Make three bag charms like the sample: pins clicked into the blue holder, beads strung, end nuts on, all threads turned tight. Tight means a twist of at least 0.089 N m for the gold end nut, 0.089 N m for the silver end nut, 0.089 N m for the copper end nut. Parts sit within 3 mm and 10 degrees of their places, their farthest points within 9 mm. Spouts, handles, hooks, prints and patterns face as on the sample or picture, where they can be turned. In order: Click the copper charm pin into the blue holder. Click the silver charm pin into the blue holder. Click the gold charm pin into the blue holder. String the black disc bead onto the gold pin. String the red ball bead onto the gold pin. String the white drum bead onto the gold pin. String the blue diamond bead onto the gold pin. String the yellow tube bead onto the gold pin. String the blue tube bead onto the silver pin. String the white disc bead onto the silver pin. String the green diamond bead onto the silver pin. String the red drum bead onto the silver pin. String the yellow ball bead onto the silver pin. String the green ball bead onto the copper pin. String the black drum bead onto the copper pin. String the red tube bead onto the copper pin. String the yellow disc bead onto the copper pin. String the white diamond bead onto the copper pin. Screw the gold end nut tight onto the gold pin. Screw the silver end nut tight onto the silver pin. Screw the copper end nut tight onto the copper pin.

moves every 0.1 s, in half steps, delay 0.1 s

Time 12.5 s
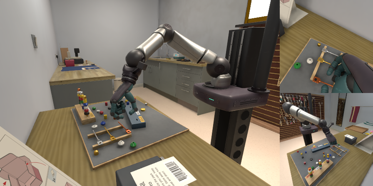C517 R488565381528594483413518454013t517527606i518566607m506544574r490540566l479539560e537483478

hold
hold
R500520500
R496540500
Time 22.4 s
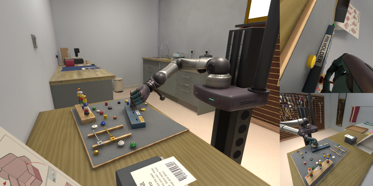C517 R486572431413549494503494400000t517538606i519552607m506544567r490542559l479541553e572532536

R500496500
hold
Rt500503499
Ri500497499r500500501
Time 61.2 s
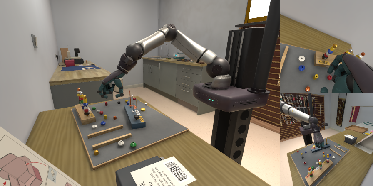C517 R465558415501599490400501493021t517522606i517572608m506544574r490540566l478539559e545480492

R427570546501536502500
R443576537501534502500e459542472
R465572524501528502500e465538478
R480560513498522501500
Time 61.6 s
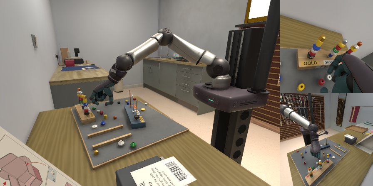C517 R454568422499599490401500512021t517522606i517572608m506544574r490540566l478539559e539487488

R494536506
R498516501500506500500
R503502501501502502500
hold
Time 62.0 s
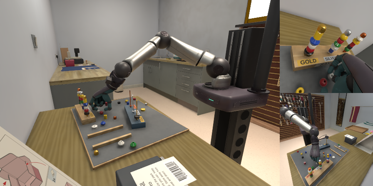C517 R451577423498599490402500522021t517522606i517572608m506544574r490540566l478539559e535491486

hold
hold
R500512500t500505500i500495500
R498526501
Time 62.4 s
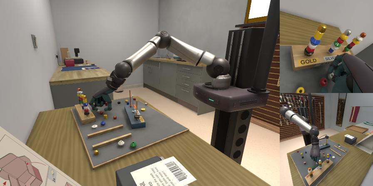C517 R451577423497599490403500522021t517522606i517572608m506544574r490540566l478539559e535491486

R498528501
R501520502t501502500i501495500
R503508501i501495500
Rt501501500i501495500
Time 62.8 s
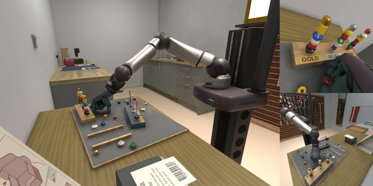C517 R451581424497599490403500522013t517527606i518566608m506544574r490540566l478539559e534492485

Rt500503500i500495500
Rt500504500i500495500
Rt500504500i500495500
Rt500500499i500499499
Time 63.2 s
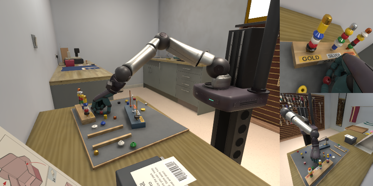C517 R451581423497599490403500522008t518529607i518561608m506544574r490540566l478539559e534493485

Rt500502498i501497497m500500498r500500498l501500498
Rt500503498m500500497r500500497
Rt500504499i500496499m500500497l501500497
R503496501i500496499m500500497r500500497
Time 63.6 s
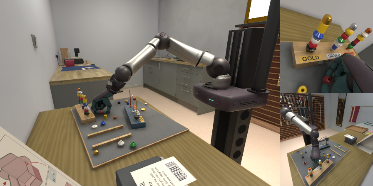C517 R451581423497599490403500522007t518531606i518561607m506544572r490540564l479539558e534493485

R504478500500498500500m500500497r500500497l501500498
R512458493500494500500i501495498m500500497l500500498
R537442479500482500500m500500497r500500497l500500498e525470516
R563438465500470500500e533462523
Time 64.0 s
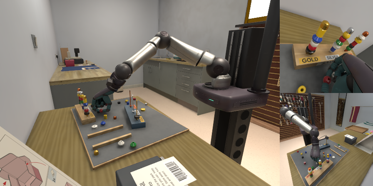C517 R452577423498599490402500520006t518531606i518561608m506544568r490540561l479539555e535491485

R584436453500462500500m500500497r500501498l500501498e539458529
R592434446500458500500e540456526
R595434444499456498500e540460523
R595434444499454498500m500501499r500501499l500501499e540466523
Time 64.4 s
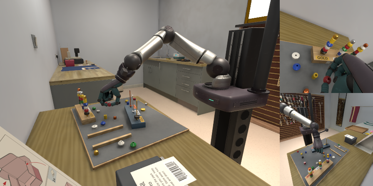C517 R466566415500599490400499498006t518531606i518561608m506544565r490541559l478540553e541483490

R595434444500454500500e538472522
R595434444500456500500e532478521
R592438446500458500500e527484519
R586448449499460498500e519490517
